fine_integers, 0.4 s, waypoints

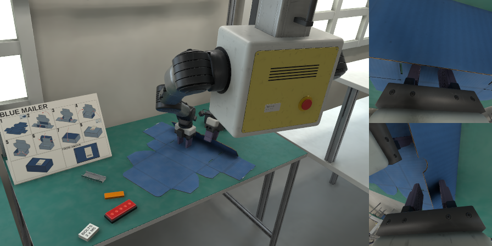R 483 -84 866, -17 28 -94, 48 -81 -33, 38. L 552 23 815, 2 -3 -100, -85 -52 0, 39. Base. Camera -767 589 1733, 80 -34 -49, -35 -93 7
48333,-8373,86629,-27152,-7447,1239,3819,55219,2311,81528,27259,-15249,439,3913,0,0,0

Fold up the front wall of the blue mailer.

47378,-6942,84629,-27167,-7455,1230,3790,55115,2304,80764,27203,-15184,659,3979,9,-3,-5
